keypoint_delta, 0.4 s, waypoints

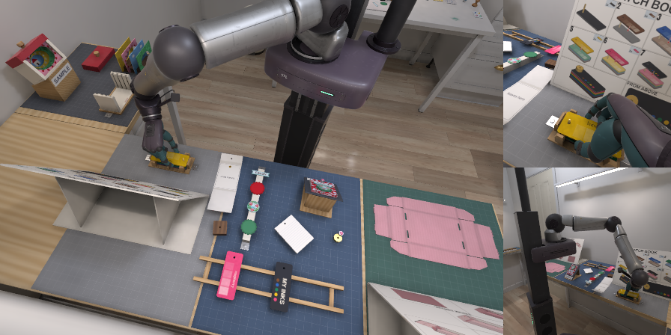R -230 749 525, 37 92 -10, -17 -3 -99, 26, tips 15 18 125, 15 74 126, 6 45 63, -10 43 56, -22 42 51. Base. Camera 1644, 4 83 55, 100 -4 0

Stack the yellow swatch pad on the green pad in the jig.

R500504500501501505499500496t500496500i500503500m500500500r500499500l501499501 B500500500
